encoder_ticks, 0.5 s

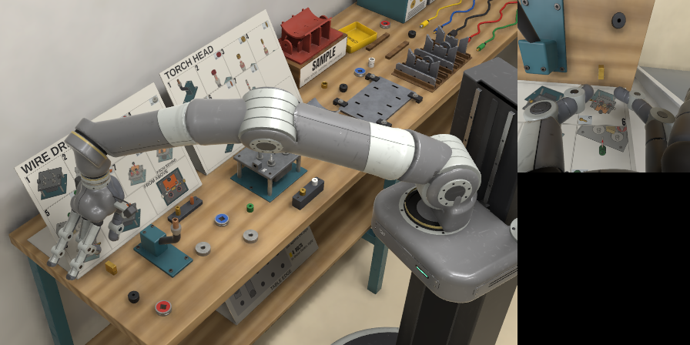R joints 22 60 -30 63 11 75 -94, 641 -417 970, 5 2 -100, 93 36 5, 30, tips 0 -27 176, 30 123 158, 0 26 178, -30 123 158. Torso joints 836. Base. Camera 954 731 2221, -39 -62 -68, -85 53 0
2293,2729,1708,2760,2172,2898,976,30,0,-27,176,30,123,158,0,26,178,-30,123,158,836,0,0,2048

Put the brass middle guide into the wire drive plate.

2299,2760,1724,2764,2194,2850,987,29,0,-27,176,30,125,156,0,25,178,-30,125,156,836,0,0,2048
